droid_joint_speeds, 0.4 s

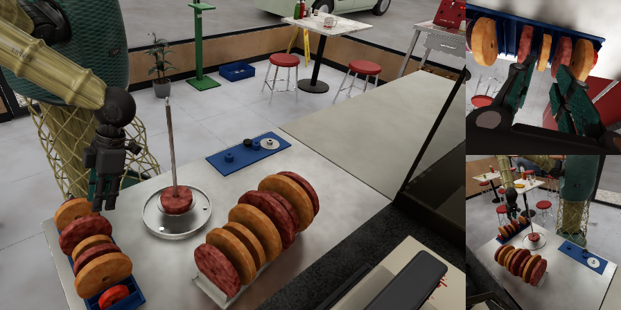R joints 147 51 9 113 -81 -68 -21, 610 -533 211, -11 -32 -94, 86 -51 8, 32. Torso joints 686. Camera 1089 -872 744, -31 73 -60, 90 42 5

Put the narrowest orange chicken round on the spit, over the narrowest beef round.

[-0.15, 0.08, -0.01, -0.14, 0.05, 0.08, -0.28, 0.71, 0.000]
